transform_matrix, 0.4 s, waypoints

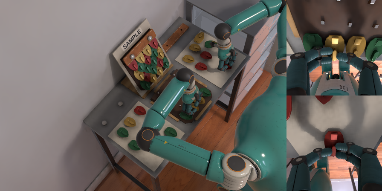R 353 -280 22, -23 3 -97, -11 -99 0, 6, tips 0 -13 130, 12 11 131, -12 10 132. L 379 -8 27, -24 2 -97, -10 -100 0, 8, tips 0 14 129, 12 -12 131, -12 -12 131. Base. Camera 72 649 1546, 32 -35 -88, -84 -54 -9
right matrix: 0.966 -0.112 -0.232 0.353 -0.108 -0.994 0.028 -0.280 -0.234 -0.002 -0.972 0.022; gripper: 0.006; thumb: 0.000 -0.013 0.130; index: 0.012 0.011 0.131; middle: -0.012 0.010 0.132
left matrix: 0.966 -0.099 -0.239 0.379 -0.097 -0.995 0.019 -0.008 -0.240 0.005 -0.971 0.027; gripper: 0.008; thumb: 0.000 0.014 0.129; index: 0.012 -0.012 0.131; middle: -0.012 -0.012 0.131
base: 0.000 0.000 0.000

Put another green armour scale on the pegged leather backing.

right matrix: 0.966 -0.112 -0.231 0.359 -0.108 -0.994 0.028 -0.254 -0.233 -0.003 -0.972 0.062; gripper: 0.000; thumb: 0.000 -0.003 0.123; index: 0.012 0.004 0.126; middle: -0.012 0.003 0.126
left matrix: 0.966 -0.103 -0.238 0.383 -0.102 -0.995 0.020 0.022 -0.239 0.005 -0.971 0.061; gripper: 0.014; thumb: 0.000 0.016 0.129; index: 0.012 -0.015 0.131; middle: -0.012 -0.015 0.131
